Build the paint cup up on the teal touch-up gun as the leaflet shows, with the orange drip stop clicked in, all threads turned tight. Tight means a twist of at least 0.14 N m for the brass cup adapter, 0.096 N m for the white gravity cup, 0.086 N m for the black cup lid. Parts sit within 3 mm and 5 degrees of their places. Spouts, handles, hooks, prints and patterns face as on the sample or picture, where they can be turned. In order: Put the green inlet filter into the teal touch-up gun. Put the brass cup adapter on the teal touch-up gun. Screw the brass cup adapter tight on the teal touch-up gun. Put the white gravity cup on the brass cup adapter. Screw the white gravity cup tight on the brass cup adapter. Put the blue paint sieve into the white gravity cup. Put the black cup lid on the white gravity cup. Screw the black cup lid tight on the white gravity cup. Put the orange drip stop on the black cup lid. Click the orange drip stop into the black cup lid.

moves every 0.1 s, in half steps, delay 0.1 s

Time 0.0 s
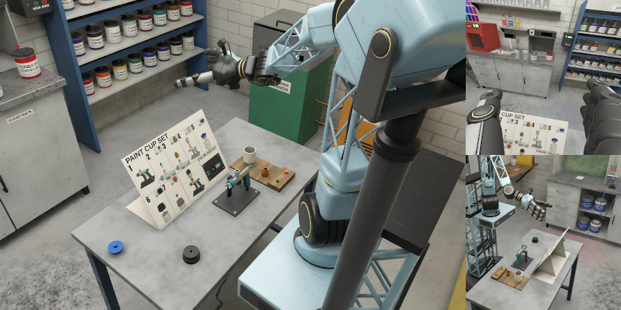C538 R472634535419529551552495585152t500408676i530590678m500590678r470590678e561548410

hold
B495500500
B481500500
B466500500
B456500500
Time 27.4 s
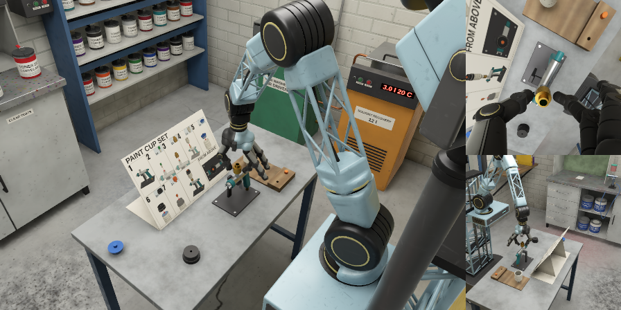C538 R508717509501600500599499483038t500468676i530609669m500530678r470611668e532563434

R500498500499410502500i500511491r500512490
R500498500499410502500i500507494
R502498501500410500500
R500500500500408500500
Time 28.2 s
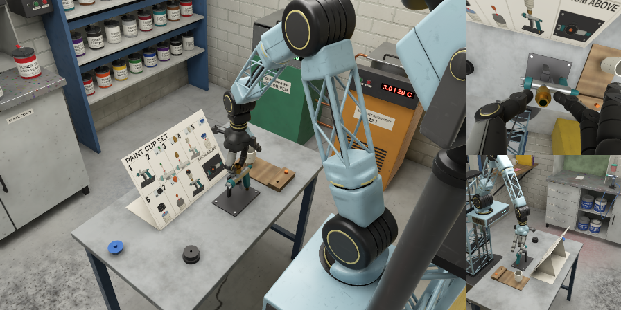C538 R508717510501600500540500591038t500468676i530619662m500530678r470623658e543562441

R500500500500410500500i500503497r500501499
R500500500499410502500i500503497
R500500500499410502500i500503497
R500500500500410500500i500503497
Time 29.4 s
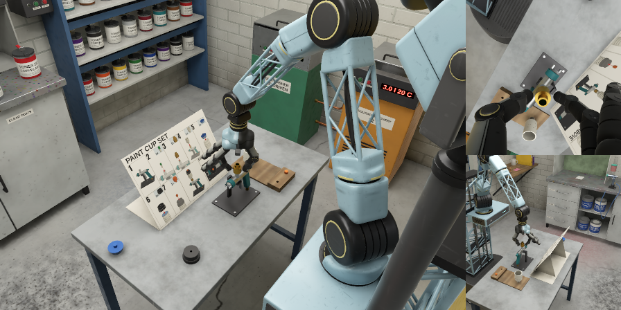C538 R507717509500600500400500500038t500468676i530619662m500530678r470625657e558562450

R500500500500410500500i500505496
R500500500500410500500
R500500500500408500500
R502500501500408500500i500502498
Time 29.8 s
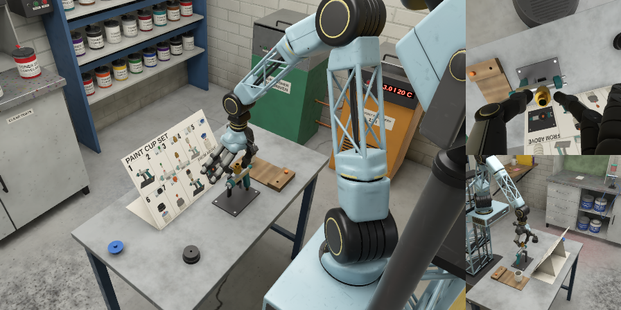C538 R508717509500600500421500439038t500468676i530623658m500530678r470625657e564563454

R500500500500410500500
R500500500498410499500
R501500498498410499500
R502500501500410500500
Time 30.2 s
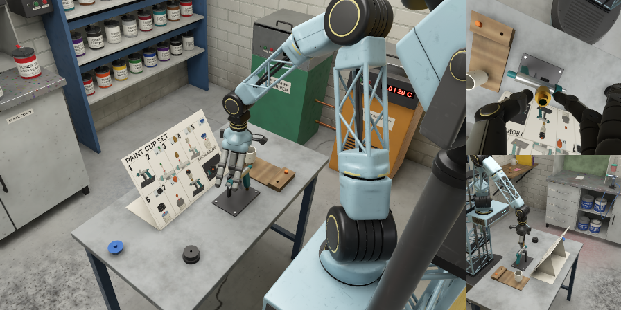C538 R508717509501600500476500403038t500468676i530623659m500530678r470625657e570565458

R502500501500412500500
R500500500500422500500
R500500500499436502500e532514521
R500500500499456502500
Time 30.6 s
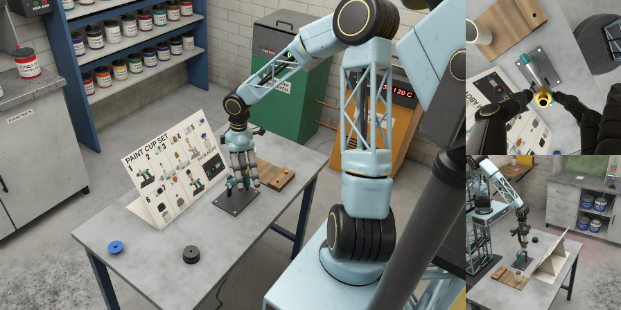C538 R508717509501600500535500406038t500468676i530623659m500530678r470625657e576567463

R500500500500472500500
R498500499500486500500
hold
hold
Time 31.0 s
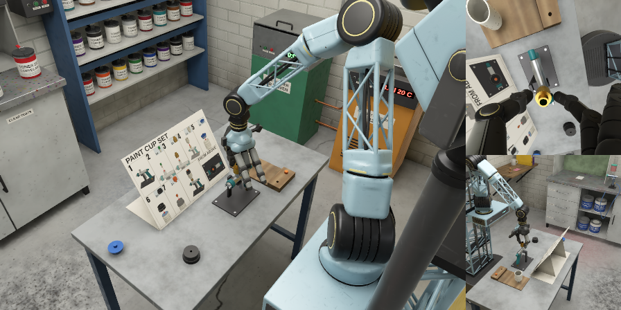C538 R508717509500600500552500415038t500468676i530623659m500530678r470625657e580569465

hold
R500500500500502500500t500502500i500502498m500499500
R500500500500504500500t500505500m500496500
R500500500500504500500t500505500
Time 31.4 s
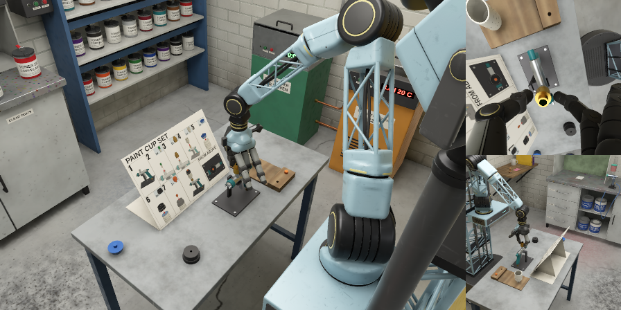C538 R508717509500600500551500414037t500469676i530623659m500530678r470625657e580569465

R500500500500506500500t500505500m500496500
R500500500500512500500t500505500m500496500
R500500500500518500500t500505500m500496500
R500500500500532500500t500500499m500496500
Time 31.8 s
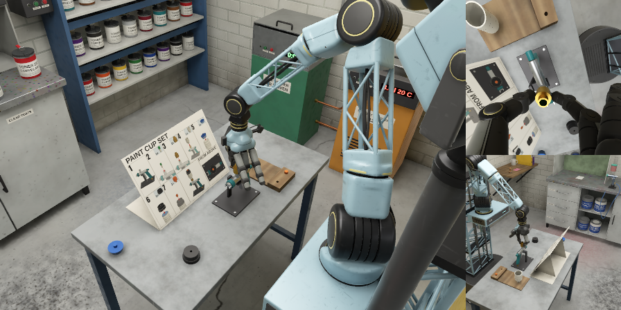C538 R508717509500600500545500411027t500474676i530622659m500525678r470625657e579568465

R501500498500550500500t500501500m500499500
R501500498500568500500t500508497i500501499m500489496r500497503
R498500499501582498500t500516495i500497502m500479492r500493506
R498500499501588498500t500521492i500493505m500472488r500493506
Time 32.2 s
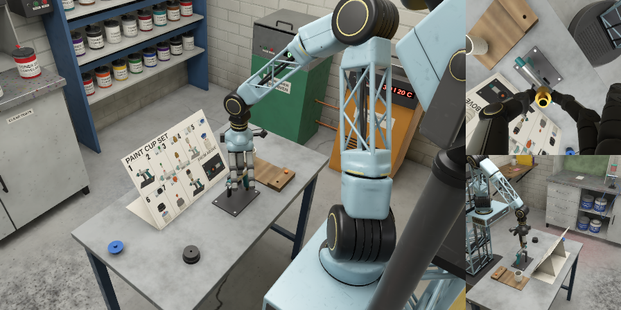C538 R508717509500600500507500400025t500474676i530621660m500523678r470624658e575567462

R498498499500590500500i500492506r500493506
R498498499500590500500i500494504r500492506
R499498502500590500500i500498502r500492506
R500498500500590500500r500492506
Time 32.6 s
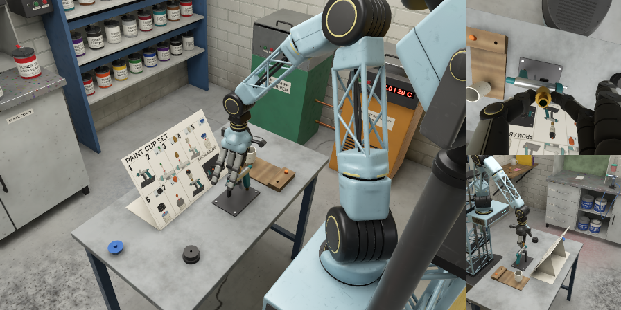C538 R508717509500600500445500417023t500476675i530607671m500522677r470615665e568564457

R500498500500588500500i500502499r500492505
R497498500501588498500
R497498500501590498500r500497502
R500498500500590500500r500496502
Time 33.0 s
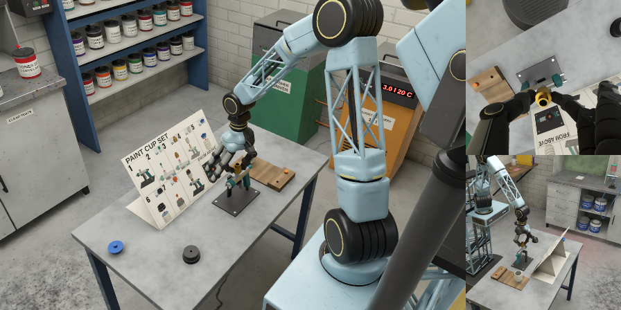C538 R508717509501600500405500467023t500476675i530608670m500522677r470605671e562563453

R500498500500590500500
R499498502500590500500r500497501
R499498502501590498500r500497501
R500498500501588498500i500501499r500496502
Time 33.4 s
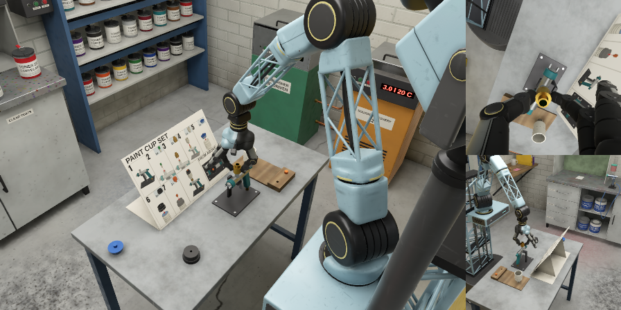C538 R508717509500600499405500532023t500476675i530607671m500522677r470602673e557562449

R500498500500588500500r500495502
R500498500500590500500r500495502
R500498500500590500500e482498487
R500498500501590498500r500497501
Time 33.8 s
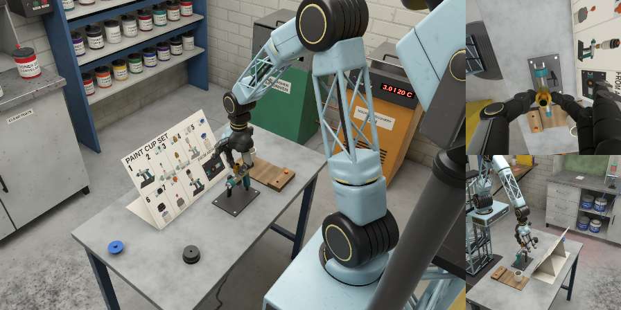C538 R508717509500600499444500583023t500476675i530604673m500522677r470596675e552562446

R500498500501590498500
R500498500500590500500
R500498500500590500500
R500498500500590500500
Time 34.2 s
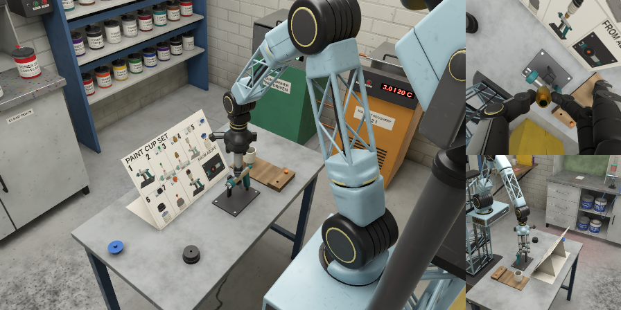C538 R508717509500600500506500600023t500476675i530603673m500522677r470594676e547561443

R500498500500590500500
R501498498500588500500
R501498498500588500500
R501498498500590500500
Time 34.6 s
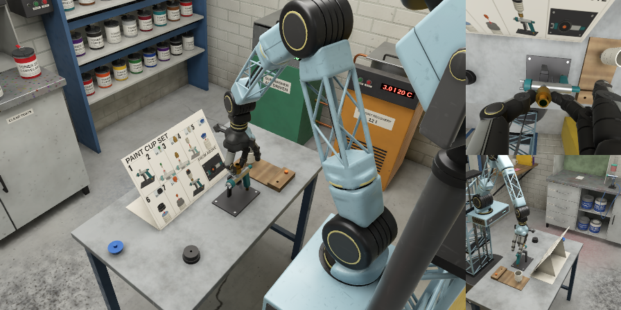C538 R508717509500600500565500576023t500476675i530603673m500522677r470594676e542562440

R501498498500590500500
R501498498498590499500
R500498497498590499500
R500500497500590500500
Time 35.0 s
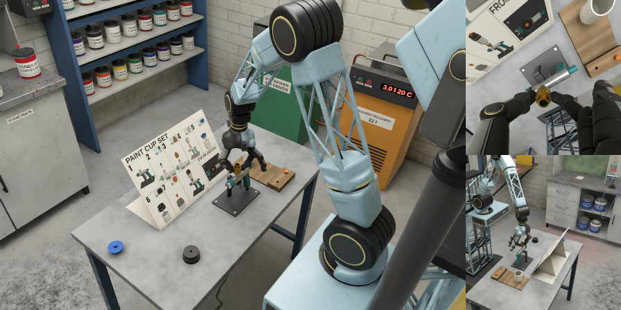C538 R508717510500600500598500521023t500476675i530603673m500522677r470594676e537562437

R500500497500590500500e479504485
R500498497500588500500
R500498497498586499500
R500500497498576499500
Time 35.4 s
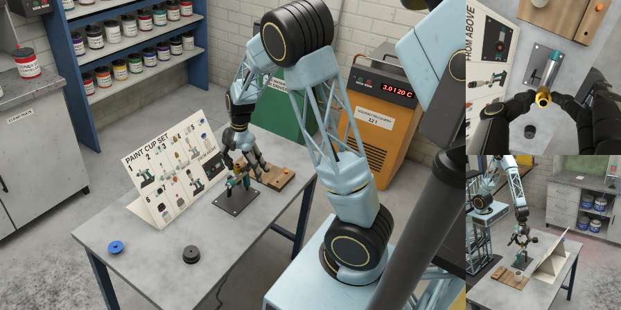C538 R508717509500600500591500457023t500476675i530603673m500522677r470594676e532563434

R500500497500564500500
R500498497500546500500
R500500497500528500500
R498500499500512500500
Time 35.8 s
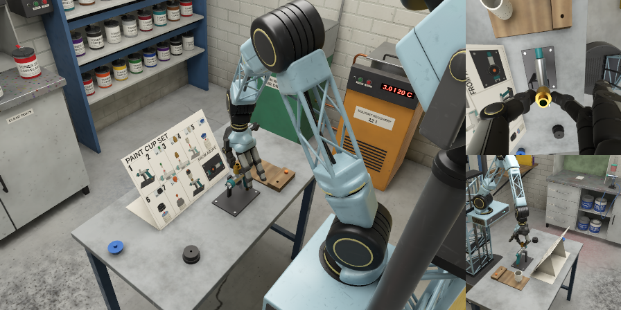C538 R508717509500600500565500424023t500476675i530603673m500522677r470594676e527565431

R500498497500504500500
hold
hold
R500498497500496500500t500515495i500503498m500479492
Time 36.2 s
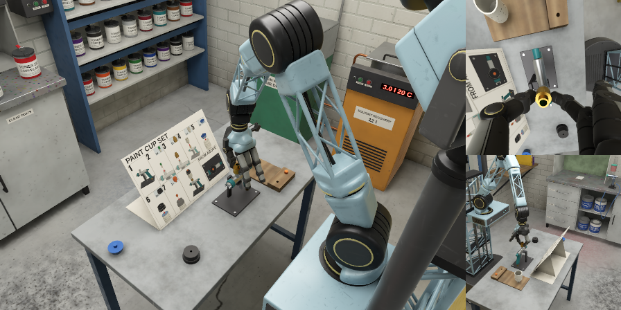C538 R508717509500600500562500421023t500476675i530603673m500522677r470594676e526565430

R498500499500494500500t500505499i500501499m500493498
R500500497500492500500t500499500i500501500m500501500
R500500497500488500500
R500500497500474500500t500499500
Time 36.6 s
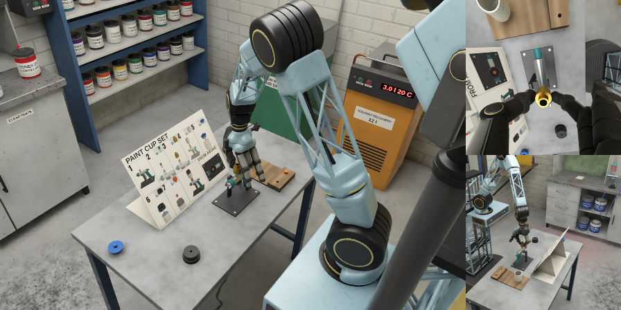C538 R508717509500600500565500424026t500474676i530602674m500524678r470594676e526565430

R498500499500456500500m500500499
R500500500500434500500t500497500i500502499m500503500r500504498
R500500500500418500500t500495499i500509494m500505500r500513494
R502498501500410500500i500513491m500506501r500517491
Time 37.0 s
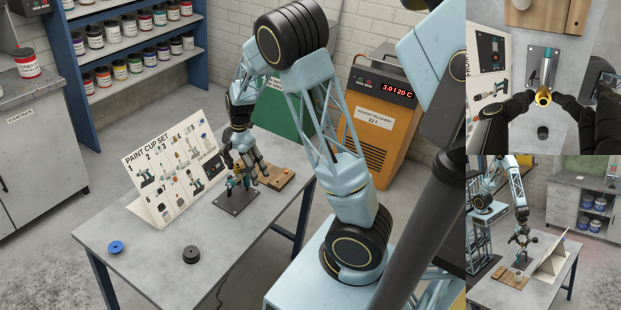C538 R508718509500600500588500452029t500472676i530605672m500525677r470596675e529564432

R500498500500408500500t500497500i500509494m500503501r500516490
R500500500500408500500i500513490r500516489
R500500500500410500500i500509492r500513490
R502500501500410500500r500510493
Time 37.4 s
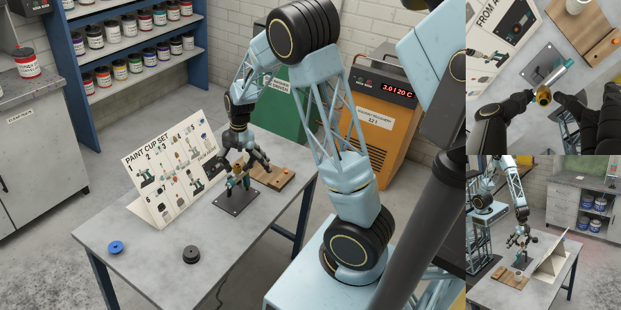C538 R508718509501600500599499516037t500469676i530618663m500529678r470616664e535563435

R502498501499410502500i500505495r500506495
R500498500499410502500
R500500500500410500500
R500500500500408500500e530498520
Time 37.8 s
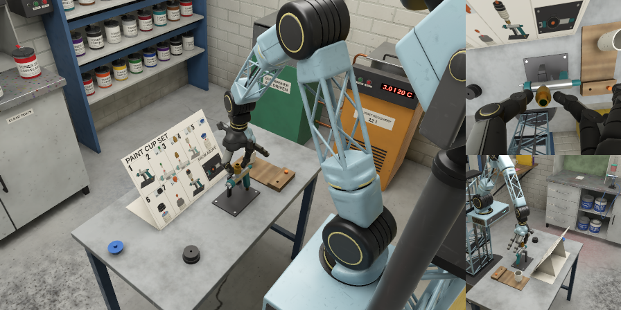C538 R508717509500600500568500573037t500468676i530624657m500529678r470624657e540562439

R500500500500408500500
R502500501500410500500
R498500499500410500500
R498500499499410502500
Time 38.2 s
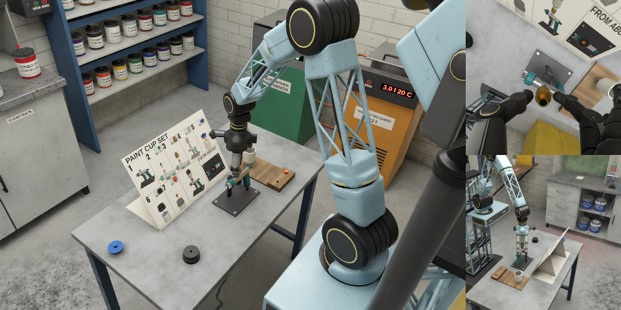C538 R508717509501600500508500600037t500468676i530624657m500529678r470624657e546562442

R502500501499410502500
R502500501500410500500
R500500500500410500500
R500500500500410500500
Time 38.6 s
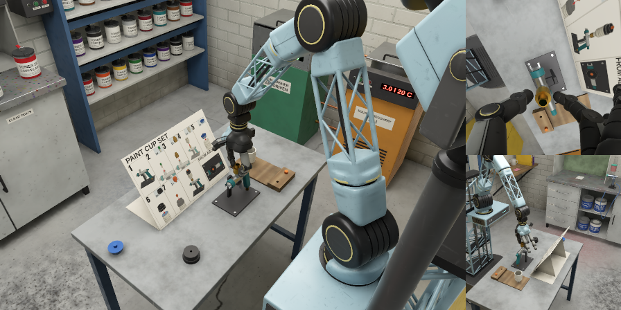C538 R508717509500600500445500584037t500468676i530624657m500529678r470624657e551562445

R500500500500410500500
R500500500500408500500
R500500500498408499500
R500500500498410499500
